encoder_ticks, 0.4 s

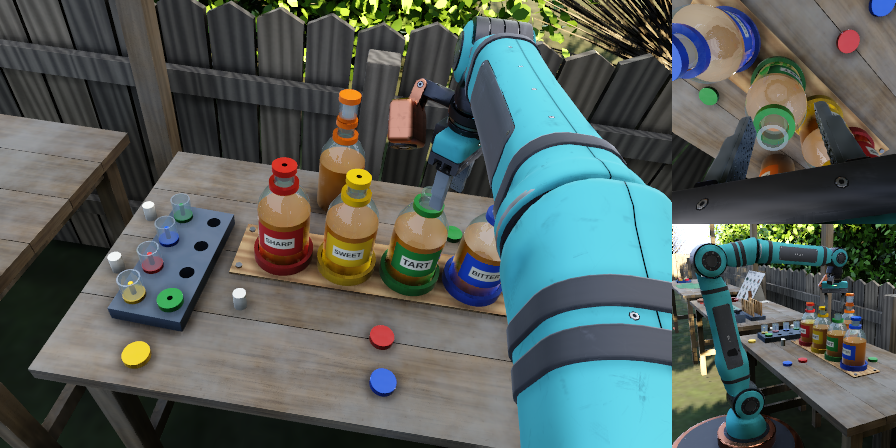R joints 19 -16 111 0 85 -57, 471 -146 254, -1 -1 -100, -61 79 0, 56. Camera -23 169 691, 70 -19 -69, -18 -98 9
2269,1871,3309,2043,3012,1397,56

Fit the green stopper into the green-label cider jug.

2086,1844,3372,2049,2973,1567,56
